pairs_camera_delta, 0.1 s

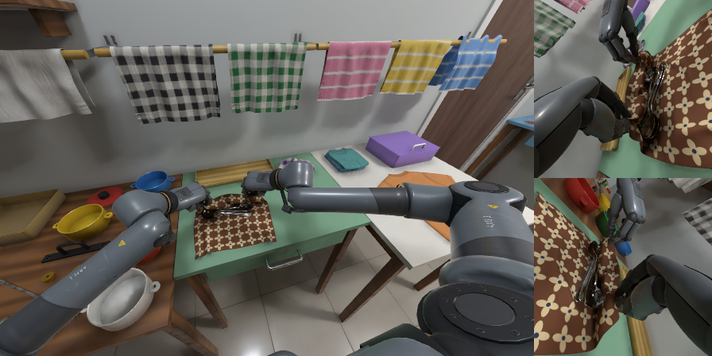R -54 56 651, -21 41 89, -95 -31 -8, 0, tips 18 44 121, 24 58 124, 6 53 123, -14 42 57. L -221 89 615, -8 38 92, -70 64 -32, 0, tips 17 -43 121, 24 -57 124, 6 -51 122, -14 -43 57. Base. Head -17 40. Camera 1320, 0 -77 -64

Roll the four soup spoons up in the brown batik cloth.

R: position x=+2 y=+1 z=+0 rotation rx=+1.0 ry=+0.6 rz=+2.4 thumb thumb_x=+2 thumb_y=+17 thumb_z=-8 index index_x=-1 index_y=-13 index_z=-5 middle middle_x=+0 middle_y=-8 middle_z=-4 ring ring_x=+0 ring_y=+0 ring_z=+0 | L: position x=-1 y=+2 z=-1 rotation rx=+1.5 ry=-0.8 rz=-1.3 thumb thumb_x=+3 thumb_y=-18 thumb_z=-8 index index_x=-1 index_y=+13 index_z=-5 middle middle_x=+0 middle_y=+7 middle_z=-4 ring ring_x=+0 ring_y=+1 ring_z=+1 | base forward=+0 left=+0 turn_left=+0.0
